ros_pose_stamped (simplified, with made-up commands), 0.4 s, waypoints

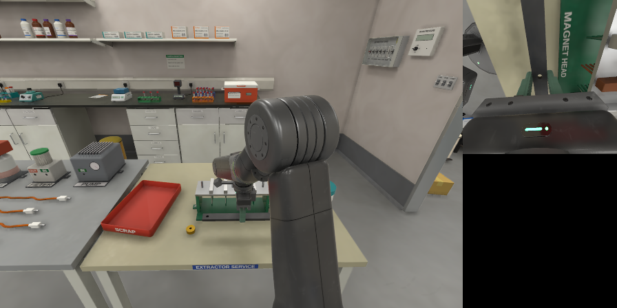R 362 385 80, 0 0 -100, 76 65 0, 30. Camera -99 60 625, 69 56 -46, 63 -77 0
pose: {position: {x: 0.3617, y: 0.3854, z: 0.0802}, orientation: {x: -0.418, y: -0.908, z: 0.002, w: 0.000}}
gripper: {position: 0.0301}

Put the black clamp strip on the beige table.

pose: {position: {x: 0.3606, y: 0.3831, z: 0.0238}, orientation: {x: -0.417, y: -0.909, z: 0.002, w: 0.001}}
gripper: {position: 0.0000}
